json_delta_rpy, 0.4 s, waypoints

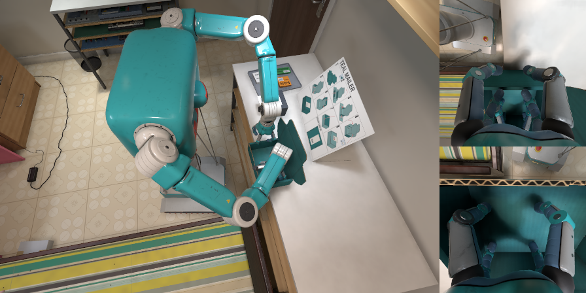R 448 -168 15, 0 1 -100, 55 84 1, 93, tips 0 -53 123, 53 0 124, 0 53 123, -54 0 123. L 413 -9 78, 0 -2 -100, 56 83 -1, 50, tips 0 32 123, 31 0 123, 0 -31 122, -31 0 122. Base. Camera 220 -542 1014, -1 46 -89, 100 0 -1

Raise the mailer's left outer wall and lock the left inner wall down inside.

{"right": {"position": {"x": -1.8, "y": -0.1, "z": -10.0}, "rotation": {"roll": -0.3, "pitch": 0.1, "yaw": -0.1}, "grip": 0.73, "thumb": {"thumb_x": 0.0, "thumb_y": 0.4, "thumb_z": -0.1}, "index": {"index_x": 1.0, "index_y": 0.0, "index_z": 0.0}, "middle": {"middle_x": 0.0, "middle_y": 0.1, "middle_z": 0.0}, "ring": {"ring_x": 5.2, "ring_y": 0.0, "ring_z": 0.7}}, "left": {"position": {"x": 0.2, "y": 9.3, "z": 16.1}, "rotation": {"roll": -1.1, "pitch": 0.8, "yaw": 2.1}, "grip": 0.77, "thumb": {"thumb_x": 0.0, "thumb_y": 20.9, "thumb_z": 0.0}, "index": {"index_x": 20.9, "index_y": 0.0, "index_z": 0.0}, "middle": {"middle_x": 0.0, "middle_y": -28.0, "middle_z": 1.0}, "ring": {"ring_x": -29.5, "ring_y": 0.0, "ring_z": 0.6}}, "base": {"forward": -0.2, "left": 0.0, "turn_left": 0.0}}
